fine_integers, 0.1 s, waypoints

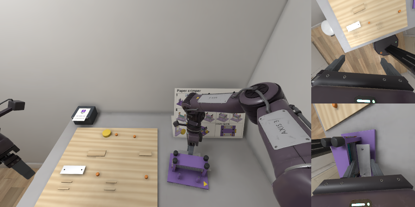R 466 -321 71, -39 23 -89, 78 -43 -45, 45. L 453 271 351, 0 0 -100, -71 -70 0, 110. Base. Camera 138 -28 736, 73 -25 -64, -32 -95 0
46551,-32062,7148,-23391,-13772,3167,4496,45305,27079,35090,28921,-12167,-47,11000,0,0,0

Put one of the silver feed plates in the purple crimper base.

47640,-32684,11815,-23409,-13657,3030,4516,45261,27070,35110,28955,-12141,-70,11000,18,43,4
